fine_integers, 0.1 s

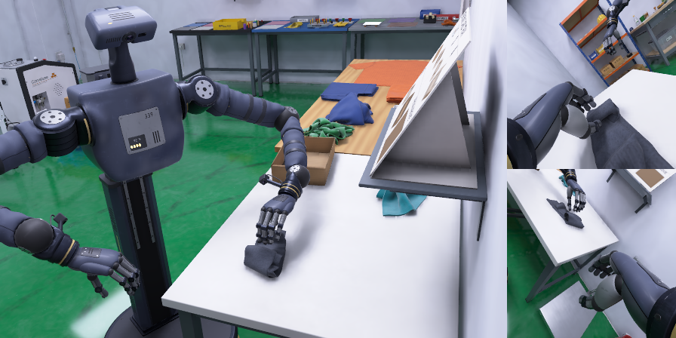R 451 -259 907, 9 15 -98, 49 85 17, 52, tips 15 13 125, 21 80 125, 4 80 125, -13 81 122, -27 83 109. L 476 153 862, 23 -52 -83, -34 75 -56, 28, tips 15 -25 124, 21 -68 125, 4 -69 125, -13 -69 121, -28 -71 110. Base. Camera 1333 -475 1575, -74 52 -42, 60 79 -8
45142,-25854,90745,7946,29797,2587,5242,1501,1280,12459,2092,8043,12535,421,8000,12540,-1253,8074,12182,-2726,8302,10892,47624,15260,86221,-6011,28271,-8732,2790,1518,-2548,12425,2111,-6800,12527,376,-6876,12544,-1261,-6873,12145,-2791,-7079,10970,0,0,0

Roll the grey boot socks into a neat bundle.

45160,-25894,90733,7948,29799,2594,5228,1508,1289,12461,2087,8026,12565,427,7988,12534,-1250,8093,12184,-2712,8272,10871,47892,15112,87205,-6139,28949,-6997,4951,1523,-1444,12422,2109,-7895,12524,377,-7900,12471,-1261,-7984,12144,-2790,-8186,10967,-2,0,0
